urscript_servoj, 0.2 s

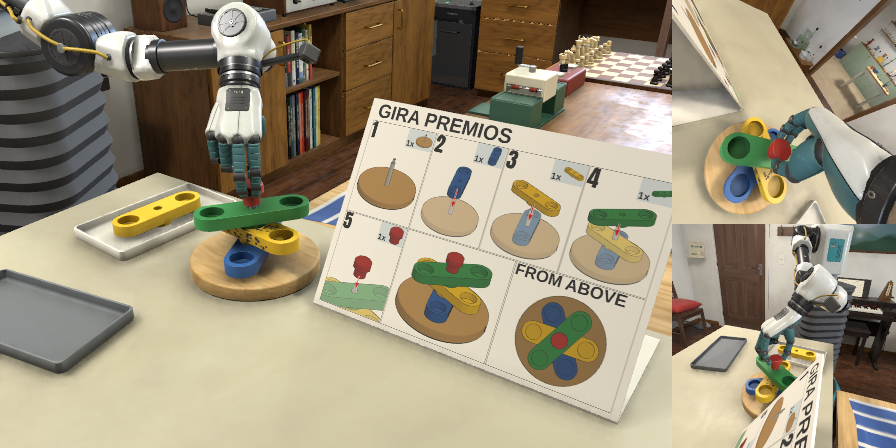R joints 51 6 46 -32 -87 76, 616 -395 143, 0 0 -100, 15 -99 0, 30, tips 15 25 124, 24 69 125, 6 70 125, -10 40 63, -21 39 57. Torso joints 378. Base. Camera 885 -1313 544, -14 89 -44, 99 15 0
servoj([0.8938, 0.1077, 0.8019, -0.5629, -1.5173, 1.3267])
rq_move(177)
set_thumb([0.015, 0.025, 0.124])
set_index([0.024, 0.069, 0.125])
set_middle([0.006, 0.070, 0.125])
set_ring([-0.010, 0.040, 0.063])
set_little([-0.021, 0.039, 0.057])
set_torso([0.378])
set_base([0.000, 0.000, 0.0000])

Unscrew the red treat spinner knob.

servoj([0.8416, 0.1202, 0.9035, -0.5220, -1.4837, 1.1911])
rq_move(216)
set_thumb([0.016, 0.039, 0.121])
set_index([0.023, 0.063, 0.124])
set_middle([0.006, 0.063, 0.123])
set_ring([-0.010, 0.040, 0.061])
set_little([-0.020, 0.039, 0.055])
set_base([0.000, 0.000, -0.0001])
